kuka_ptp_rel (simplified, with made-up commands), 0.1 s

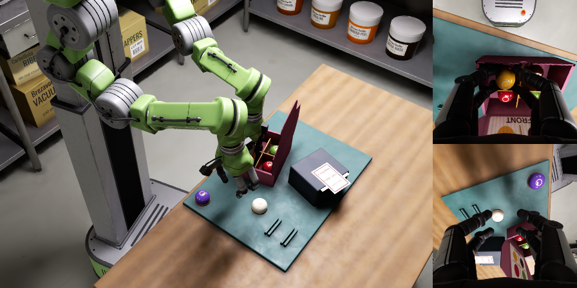R joints 4 -33 79 66 133 141 -26, 451 -192 1003, 7 12 -99, -87 50 0, 42, tips 19 -29 146, 18 29 147, -18 29 146, -18 -29 146. L joints -34 -18 66 54 46 -128 -10, 417 -26 927, 0 0 -100, -1 100 0, 21, tips 19 20 146, 18 -17 146, -18 -18 146, -18 19 146. Torso joints 809. Base. Camera 720 -908 1972, -28 62 -73, 91 41 0

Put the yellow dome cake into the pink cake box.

R: GRIP(42.3)
L: PTP_REL {A1 0.05, A2 0.02, A3 -0.13, A4 0.01, A5 -0.10, A6 0.16, A7 -0.16}
L: GRIP(21.7)
L: SET_thumb({thumb_x 0.0, thumb_y 2.3, thumb_z 0.4})
L: SET_index({index_x 0.0, index_y -2.0, index_z 0.0})
L: SET_middle({middle_x 0.0, middle_y -2.6, middle_z 0.4})
L: SET_ring({ring_x 0.0, ring_y 2.0, ring_z 0.0})
